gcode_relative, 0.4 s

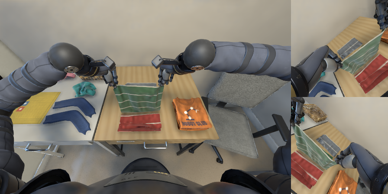R 462 -75 1076, -2 10 -99, 97 24 0, 0, tips 14 45 124, 23 49 125, 4 51 126, -12 47 122, -28 49 109. L 458 140 1070, -3 -13 -99, -98 20 0, 0, tips 14 -43 125, 17 -52 126, 3 -48 125, -13 -47 122, -27 -49 110. Base. Head 0 52. Camera 125 0 1406, 61 0 -79, 0 -100 0

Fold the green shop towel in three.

T1 G91 G1 X14.1 Y1.1 Z-2.7
T2 G91 G1 X9.4 Y0.0 Z-3.0
